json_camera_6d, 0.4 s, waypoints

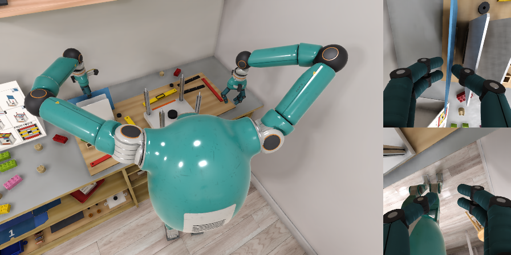R 196 -133 1062, -9 60 79, 99 -6 15, 31, tips 0 -25 145, 12 23 147, -12 23 147. L -538 -178 1115, -13 53 84, 54 75 -39, 12, tips 0 15 145, 12 -14 147, -12 -13 146. Base. Camera 1001, 8 -60 -79
{"right": {"position": [0.196, -0.133, 1.062], "rotation": [-0.140, -0.794, 0.591, 0.986, -0.060, 0.153], "gripper": 0.031, "thumb": [0.000, -0.025, 0.145], "index": [0.012, 0.023, 0.147], "middle": [-0.012, 0.023, 0.147]}, "left": {"position": [-0.538, -0.178, 1.115], "rotation": [0.833, -0.401, 0.381, 0.537, 0.748, -0.389], "gripper": 0.012, "thumb": [0.000, 0.015, 0.145], "index": [0.012, -0.014, 0.147], "middle": [-0.012, -0.013, 0.146]}, "base": [0.000, 0.000, 0.000]}

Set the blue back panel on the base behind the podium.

{"right": {"position": [0.196, -0.133, 1.062], "rotation": [-0.140, -0.794, 0.591, 0.986, -0.060, 0.153], "gripper": 0.030, "thumb": [0.000, -0.024, 0.145], "index": [0.012, 0.023, 0.146], "middle": [-0.012, 0.023, 0.146]}, "left": {"position": [-0.538, -0.174, 1.121], "rotation": [0.834, -0.400, 0.381, 0.537, 0.749, -0.388], "gripper": 0.012, "thumb": [0.000, 0.015, 0.145], "index": [0.012, -0.014, 0.147], "middle": [-0.012, -0.014, 0.147]}, "base": [0.000, 0.000, 0.000]}
